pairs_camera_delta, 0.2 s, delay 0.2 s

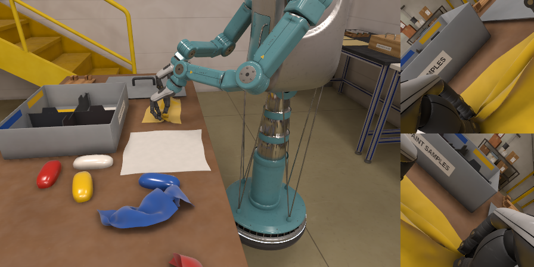R -165 -192 1306, -2 88 48, -100 3 -9, 0, tips 15 34 124, 21 47 125, 5 47 125. L -162 -73 1167, 1 88 48, 100 -1 0, 0, tips 15 -39 125, 20 -52 126, 4 -53 126. Base. Camera 510, 0 -88 -48

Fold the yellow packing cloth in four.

R: position x=-1 y=+9 z=+4 rotation rx=+0.0 ry=+0.3 rz=-0.4 thumb thumb_x=+5 thumb_y=+36 thumb_z=-17 index index_x=-3 index_y=-23 index_z=-13 middle middle_x=+1 middle_y=-12 middle_z=-7 | L: position x=+0 y=+3 z=+1 rotation rx=-0.1 ry=+0.0 rz=-0.1 thumb thumb_x=+3 thumb_y=-23 thumb_z=-9 index index_x=-1 index_y=+15 index_z=-6 middle middle_x=+1 middle_y=+8 middle_z=-4 | base forward=+0 left=+0 turn_left=+0.0
